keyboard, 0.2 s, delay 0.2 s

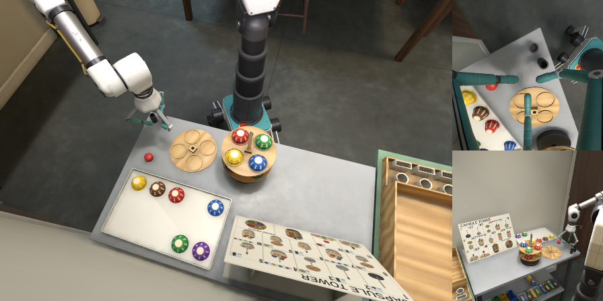R -257 820 478, 0 100 0, 95 0 31, 38, tips 0 -26 168, 22 12 168, -22 13 168. Base. Camera 879, -1 91 41, 100 1 0

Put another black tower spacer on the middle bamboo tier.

> a7 f5 w14 e3
